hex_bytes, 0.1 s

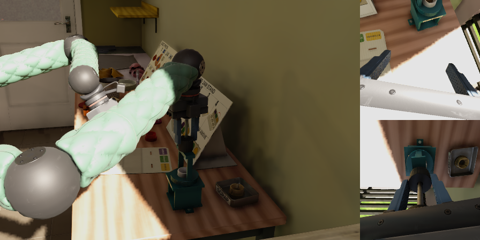R 28 426 945, 1 100 0, 88 -1 48, 41. L -164 463 1004, 53 83 -16, -29 1 -96, 107. Camera 637, 1 37 93, 100 -3 0

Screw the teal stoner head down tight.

8008008007FE8027F073380080080080080080005E
